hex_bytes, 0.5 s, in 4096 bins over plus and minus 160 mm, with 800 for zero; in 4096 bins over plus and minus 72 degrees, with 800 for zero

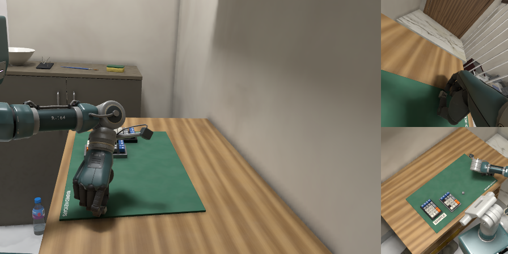R -169 454 692, 1 100 0, -4 0 -100, 8, tips 18 31 106, 18 64 108, 7 44 74, -10 40 66, -21 39 59. Base. Camera 463, 3 32 95, 100 -9 0

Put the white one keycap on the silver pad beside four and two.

800800800800800800F7F7FF8297EE8047AD7EF8008008008017FA7F3800800800800800800
